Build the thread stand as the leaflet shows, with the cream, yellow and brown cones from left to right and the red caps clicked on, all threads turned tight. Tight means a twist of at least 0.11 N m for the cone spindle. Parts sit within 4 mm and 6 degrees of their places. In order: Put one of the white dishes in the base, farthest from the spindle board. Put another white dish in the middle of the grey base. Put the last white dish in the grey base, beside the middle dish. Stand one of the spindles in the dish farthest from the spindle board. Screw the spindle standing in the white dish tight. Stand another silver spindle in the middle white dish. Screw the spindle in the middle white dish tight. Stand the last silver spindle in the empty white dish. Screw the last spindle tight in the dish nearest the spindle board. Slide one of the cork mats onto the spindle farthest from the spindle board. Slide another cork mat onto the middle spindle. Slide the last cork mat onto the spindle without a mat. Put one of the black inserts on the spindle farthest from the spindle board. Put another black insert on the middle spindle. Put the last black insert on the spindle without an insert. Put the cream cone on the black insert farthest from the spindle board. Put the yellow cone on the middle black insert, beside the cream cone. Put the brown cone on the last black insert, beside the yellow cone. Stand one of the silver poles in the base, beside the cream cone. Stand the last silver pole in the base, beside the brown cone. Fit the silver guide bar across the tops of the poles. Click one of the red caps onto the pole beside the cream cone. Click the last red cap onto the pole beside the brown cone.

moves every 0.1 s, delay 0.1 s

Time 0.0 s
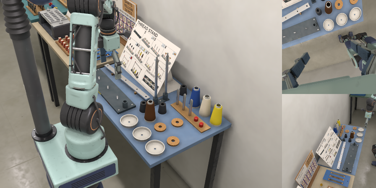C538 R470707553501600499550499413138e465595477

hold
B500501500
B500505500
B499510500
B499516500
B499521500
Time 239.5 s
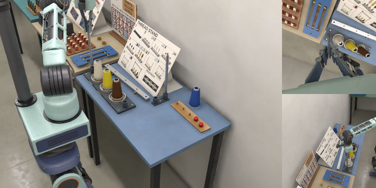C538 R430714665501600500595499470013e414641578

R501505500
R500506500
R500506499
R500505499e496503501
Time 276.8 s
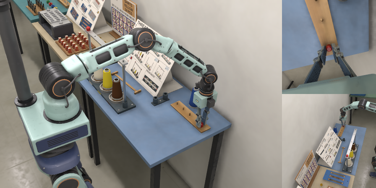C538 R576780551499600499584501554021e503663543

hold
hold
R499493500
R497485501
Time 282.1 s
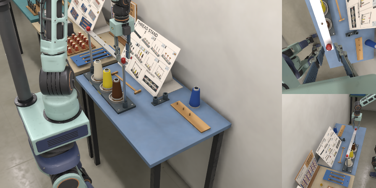C538 R482707585500600499585501553038e432595526

R513483483
R521487473
R528494466
R530500463
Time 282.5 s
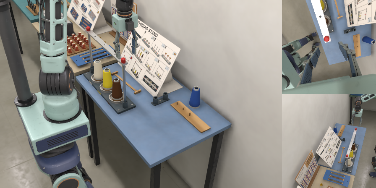C538 R486700580500600499585500553070e433594520

R529503466
R526504470
R519504478
R512503486e500501502
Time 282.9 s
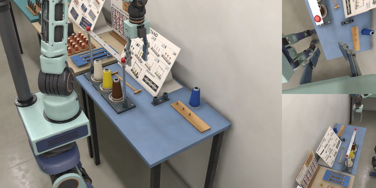C538 R498700565499600500585501553070e436593517

R505501494e498501502
R501500499e498500501
hold
hold
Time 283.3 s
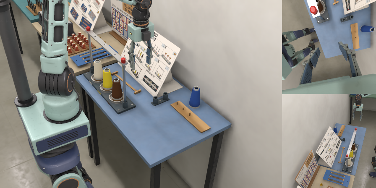C538 R502701560500600499585501553070e436594517

hold
hold
hold
hold
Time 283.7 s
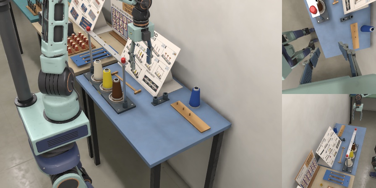C538 R503701560500600499585501553070e436593517

hold
hold
hold
hold
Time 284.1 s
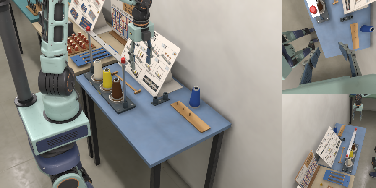C538 R502701560500600499585501553070e436593517

done
